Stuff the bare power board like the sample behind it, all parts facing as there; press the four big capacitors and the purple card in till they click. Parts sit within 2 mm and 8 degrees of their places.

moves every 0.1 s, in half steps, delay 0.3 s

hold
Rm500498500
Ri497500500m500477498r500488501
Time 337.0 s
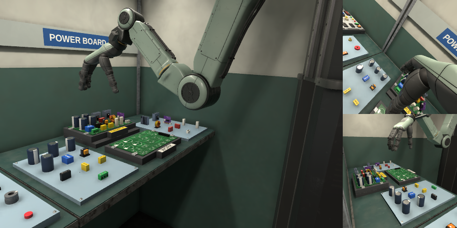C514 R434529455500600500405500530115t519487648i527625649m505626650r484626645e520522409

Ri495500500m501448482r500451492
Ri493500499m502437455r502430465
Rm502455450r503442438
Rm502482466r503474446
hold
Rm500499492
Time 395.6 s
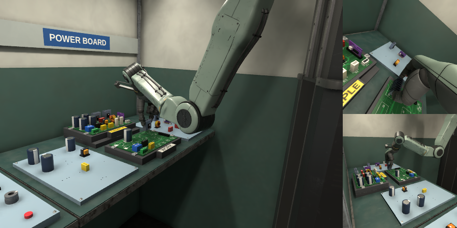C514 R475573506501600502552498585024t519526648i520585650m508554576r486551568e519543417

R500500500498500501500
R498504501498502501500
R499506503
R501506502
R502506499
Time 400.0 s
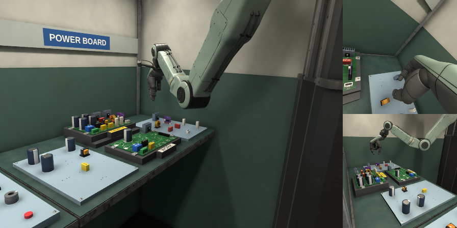C514 R478550546501600500476500597017t520530648i520582650m507553589r487548579e521529446

R506482566499466503500t500500501i500501500m500500501r500500501
R506484563501466502500t500503500i500497500m501500500r500500499
R505490554500468500500t500497501i499504501m500500501r500500501
R503494544500468500500
R502500532501466502500
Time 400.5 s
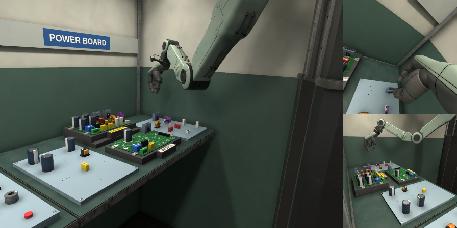C514 R480544565500600500444500583010t520535648i521576649m508552589r487549579e524514464

R502508521501468502500
R501508512501478502500
hold
hold
hold
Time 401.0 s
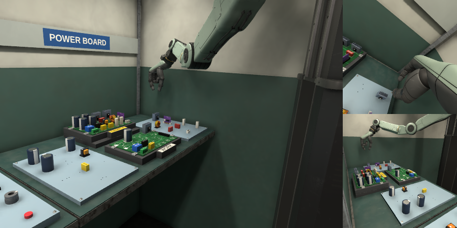C514 R481543576500600500421500561015t520532649i520580650m508553590r487549580e526495478

hold
R500506500
R500518500e500518500
R499532498e500536500
R499544498e500542500
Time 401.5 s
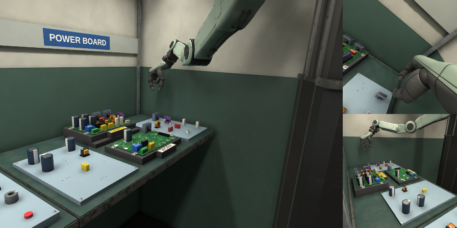C514 R481543576500600500419500558015t520532649i520580650m508553590r487549580e527493479

R500550500e500538500
R502542499e500536500
R502532499e500534500
R500530500e498534501
R499536498e498536501
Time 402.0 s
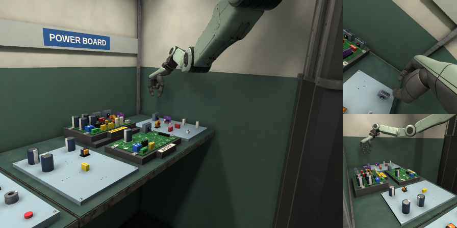C514 R481553577500600500419500558015t520532649i520580650m508553590r487549580e527502479

R500536500e498536501
R500536500e498536501
R500536500e500536500
R500534500e500536500
R500534500e500536500
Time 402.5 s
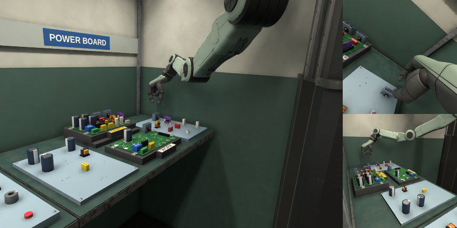C514 R481563576500600500419500558015t520532649i520580650m508553590r487549580e527511479

R500530500e498536501
R499518498e498530501
Re499516503
hold
hold
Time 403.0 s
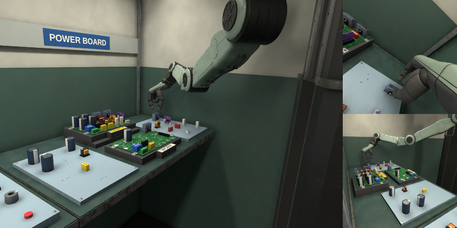C514 R481573577500600500419500558015t520532649i520580650m508553590r487548580e527522479

hold
R500502500
R502510499500502500500
R503526498500506500500
R503538498500510500500t500504500i500497500
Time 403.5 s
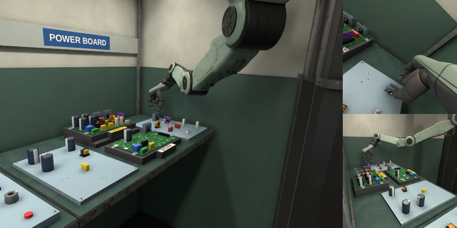C514 R481573576500600500419500558015t520532649i520580650m508553590r487549580e526524479

R502536499t500506500i501495500
R500524500i501495500
Rt500505500i501495500
Rt500499500i500495500
Rt500502499i500497499
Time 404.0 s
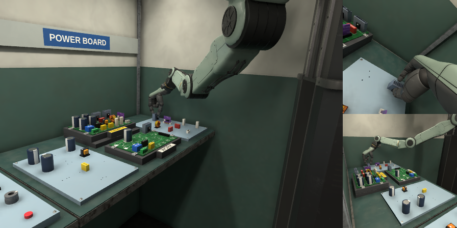C514 R481580576500600500422500562010t520535649i521577650m508553589r487549580e527527477

R500504500t500506498i500494498m500500498r500500498
Rt501508498i501496498m500500497r500500497
Ri501495499m500500496r500500497
Rt501508499m500500497r500501497
Rt501508498i501493498m500500497
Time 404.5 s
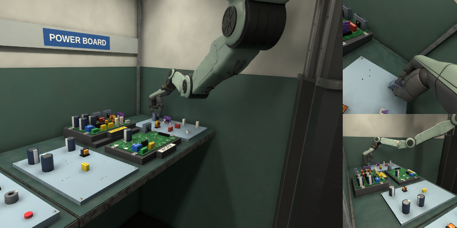C514 R481581576500600500422500562006t520537648i521573650m508553589r487549579e527527477

Rt501509498i501492498m500500497r500501497
Rt500510497i501490497m500500497
hold
R498500501t501512497i502489497m500500498r500500498
R498492501t501513496i502488496m500500498e498490501
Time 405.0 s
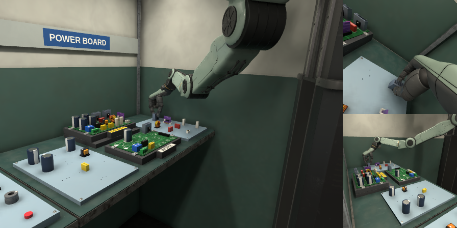C514 R481581576500600500422500562005t520539648i521573650m508553584r487550575e527527477

R500480500i502487496m500500498r500501498e500476500
R500464500t502515496i502486495m500500498r500501498e500462500
R499450498t502516496i502485495m500500498e500456500
R499442498t502517495i503484494m500500498r500500498e498456501
R500448500e498456501
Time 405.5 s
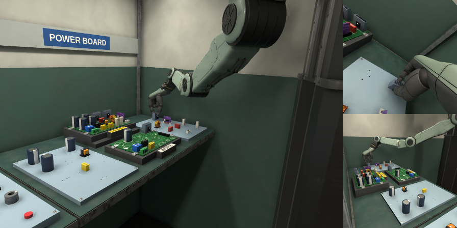C514 R481579576500600500422500562004t519539648i521572650m508553580r487550572e527524477

R500454500t502519494i503482494m500501498r500501498e498456501
R500458500e500456500
R500456500e500456500
R500456500e500456500
R500456500e500456500
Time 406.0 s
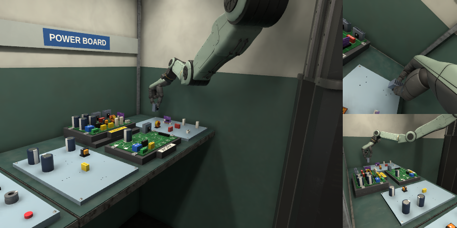C514 R481565576500600500422500562004t519540649i522572650m508553578r487551569e527512477

R502456499e500456500
R502458499e500456500
R500464500e500456500
R499476498e498466501
hold
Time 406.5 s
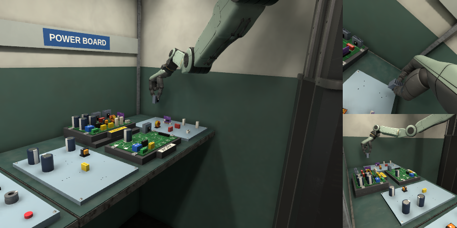C514 R481553576500600500422500562004t519540649i522572650m508554577r487552568e527500477

hold
hold
hold
hold
R497498481
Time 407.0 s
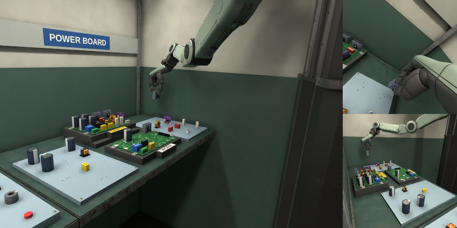C514 R481548576500600500422500562004t519540649i522572650m508554577r487552568e527493477

R492498462499500498500
R488500446
R487498437
R487500427499500498500
R483500417
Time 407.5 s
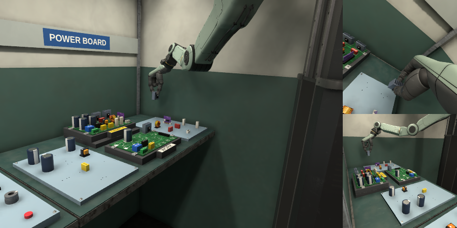C514 R480548571500600500422500562004t519540649i522572650m508554577r487552568e526499474

R479502408
R479506401496498498500
R478506395
R479508394t504519494m500500499r500500499
R479512394496500498500
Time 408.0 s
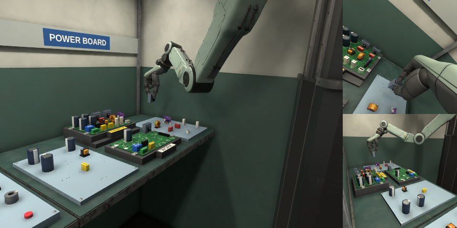C514 R476548548501600500422501562004t519540649i522572650m508554577r487552568e526518458

R479514394
R478518395
R478526395496498498500
R480534398
R480546405
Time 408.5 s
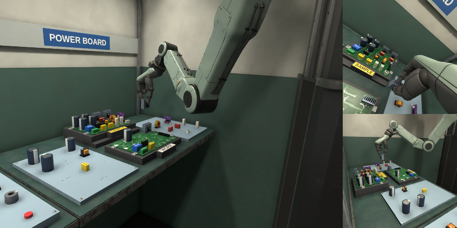C514 R470551519502600499422503562004t521540649i522572650m508554576r487552567e526532437

R483556417
R488564443499498498500
R493564468
R497552488497500499500
R498534497
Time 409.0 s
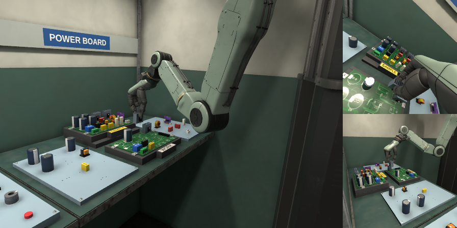C514 R465564494504600498421504561004t521540649i522572650m508554576r487552567e530542416

R500516500
Rt502519494
hold
hold
R500500500
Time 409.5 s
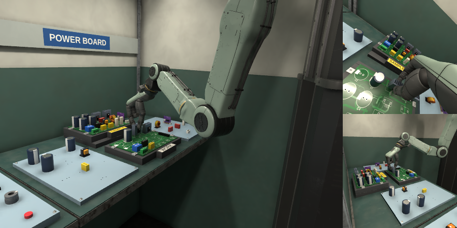C514 R465574491505600497421506561004t521540649i522572650m508554576r487552567e533544410

R501502497501500502500
R502504496504498502500
R502504499
R500506500
R500508500
R500508500
